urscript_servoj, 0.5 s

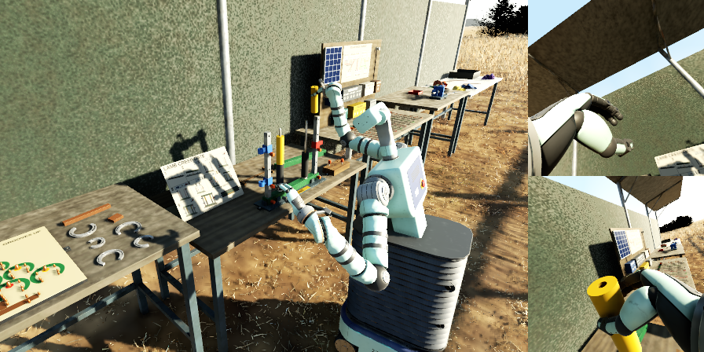R joints 99 38 5 86 24 -127 129, 678 -378 535, 91 -7 -41, -1 -99 16, 34, tips 13 13 104, 20 59 105, 5 61 105. L joints -7 37 78 123 135 -49 -4, 352 511 354, 90 -39 -22, -33 -24 -91, 33, tips 13 -17 104, 20 -62 105, 6 -62 105. Torso joints 101. Base. Camera -187 1388 883, 52 -75 -41, -82 -57 -2
servoj([1.7271, 0.6701, 0.0852, 1.5067, 0.4205, -2.2154, 2.2546]) # right
rq_move(146) # right
set_thumb([0.013, 0.013, 0.104]) # right
set_index([0.020, 0.059, 0.105]) # right
set_middle([0.005, 0.061, 0.105]) # right
servoj([-0.1200, 0.6476, 1.3593, 2.1478, 2.3577, -0.8602, -0.0773]) # left
rq_move(152) # left
set_thumb([0.013, -0.017, 0.104]) # left
set_index([0.020, -0.062, 0.105]) # left
set_middle([0.006, -0.062, 0.105]) # left
set_torso([0.101])
set_base([0.000, 0.000, 0.0000])

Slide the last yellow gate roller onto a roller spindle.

servoj([1.8787, 0.3807, 0.2511, 1.5792, 0.4867, -2.5220, 2.3218]) # right
rq_move(193) # right
set_thumb([0.014, 0.028, 0.101]) # right
set_index([0.019, 0.051, 0.103]) # right
set_middle([0.006, 0.054, 0.103]) # right
servoj([-0.1208, 0.6495, 1.3614, 2.1489, 2.3582, -0.8591, -0.0753]) # left
rq_move(151) # left
set_thumb([0.013, -0.017, 0.105]) # left
set_index([0.020, -0.061, 0.105]) # left
